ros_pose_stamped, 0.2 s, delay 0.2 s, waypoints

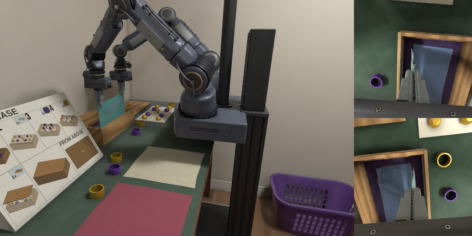R 523 -100 187, 0 0 -100, -100 1 0, 2. L 522 122 186, 0 0 -100, 100 -1 0, 2. Base. Camera -64 1037 464, 22 -92 -32, -97 -24 2
right_pose: {position: {x: 0.5227, y: -0.1001, z: 0.1866}, orientation: {x: -0.703, y: 0.711, z: 0.000, w: 0.003}}
right_gripper: {position: 0.0019}
left_pose: {position: {x: 0.5222, y: 0.1221, z: 0.1855}, orientation: {x: 0.711, y: 0.703, z: 0.000, w: 0.000}}
left_gripper: {position: 0.0018}
base: {forward: 0.0000, left: 0.0000, turn_left: 0.000}

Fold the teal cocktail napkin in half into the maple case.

right_pose: {position: {x: 0.5178, y: -0.1013, z: 0.1516}, orientation: {x: -0.704, y: 0.710, z: -0.001, w: 0.001}}
right_gripper: {position: 0.0000}
left_pose: {position: {x: 0.5173, y: 0.1209, z: 0.1505}, orientation: {x: 0.708, y: 0.706, z: -0.001, w: -0.002}}
left_gripper: {position: 0.0001}
base: {forward: -0.0001, left: -0.0001, turn_left: 0.000}
